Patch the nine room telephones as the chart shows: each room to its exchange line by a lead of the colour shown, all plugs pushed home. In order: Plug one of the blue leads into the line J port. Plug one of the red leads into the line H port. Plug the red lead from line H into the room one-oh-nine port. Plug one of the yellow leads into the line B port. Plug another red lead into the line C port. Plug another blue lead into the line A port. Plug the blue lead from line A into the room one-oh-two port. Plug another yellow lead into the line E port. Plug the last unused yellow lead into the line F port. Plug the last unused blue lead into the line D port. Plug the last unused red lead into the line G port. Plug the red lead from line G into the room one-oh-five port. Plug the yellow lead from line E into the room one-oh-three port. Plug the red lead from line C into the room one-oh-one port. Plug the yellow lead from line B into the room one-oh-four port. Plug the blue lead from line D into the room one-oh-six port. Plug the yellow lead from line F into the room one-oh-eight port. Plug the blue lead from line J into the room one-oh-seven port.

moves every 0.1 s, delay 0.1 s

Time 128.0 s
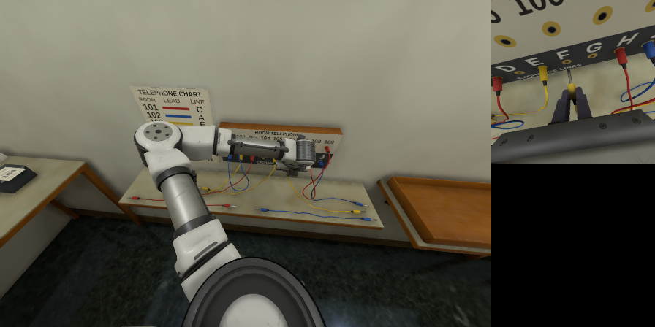C546 R541631370505586551599500490012e451562326

R500500507499501500500
R500500509
R501500510
R501501509
R501500509
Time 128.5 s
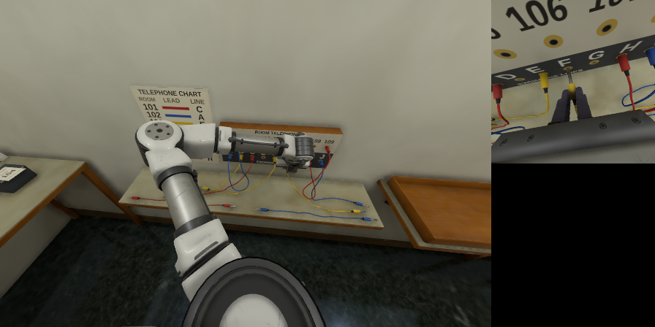C546 R542631374506586551599500489012e452562326

R500500507
R500500503
hold
hold
R500500505
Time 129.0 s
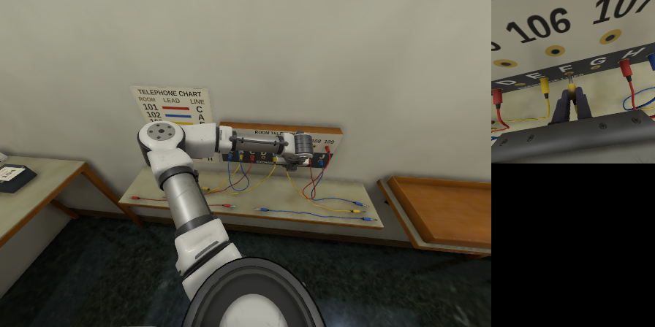C546 R542631376506586550599500489012e452562327

R501500509
R501500513
R501501515e506499503
R501501515
R501501517
